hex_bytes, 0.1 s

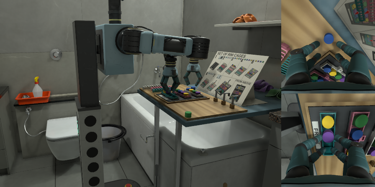R 169 311 1267, 0 100 0, 94 0 34, 25, tips 19 -20 131, 19 21 131, -19 14 129, -19 -13 129. L 345 317 1458, -1 100 -1, 91 1 -42, 40, tips 19 28 131, 19 -28 131, -19 -28 131, -19 28 131. Base. Camera 380, 0 26 97, 100 0 0

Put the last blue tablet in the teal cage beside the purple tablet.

800800800800800800E89800800800800810800800800800800800800802803810800800800A4B800800800800800800800800800800800800800800800
